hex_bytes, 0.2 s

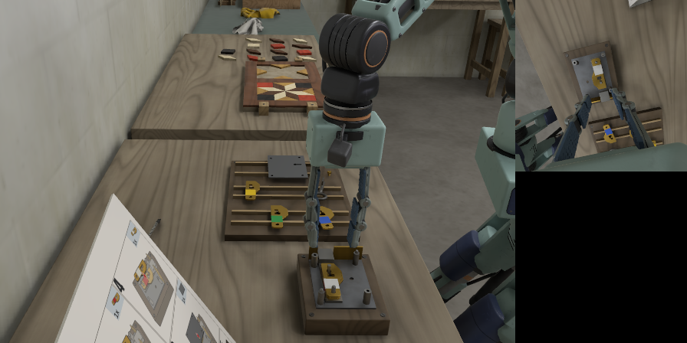R 119 424 634, -1 100 0, -100 -1 -3, 48. Base. Camera 520, 1 46 89, 100 -1 0

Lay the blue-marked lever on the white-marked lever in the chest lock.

5E27C58267F4809797A7B800800800
